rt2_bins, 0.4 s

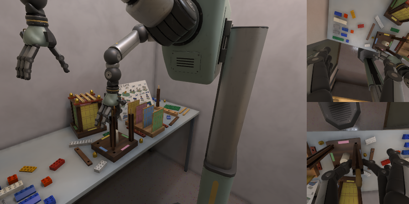R 409 93 233, 2 7 -100, 14 99 8, 16, tips 0 -19 145, 23 77 145, 0 15 146, -23 77 146. L 503 313 497, 1 0 -100, 0 -100 0, 126, tips 0 76 145, 23 -74 147, 0 -74 147, -23 -74 147. Base. Camera -96 644 604, 42 -84 -34, -89 -46 4

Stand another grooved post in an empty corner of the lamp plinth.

0 126 132 126 124 132 128 253 128 128 128 128 128 128 128 128 128 128 128 128 128 128 128 128 128 128 0 128 128 128 128 128 128 128 128 128 128 128 128 128 128 128
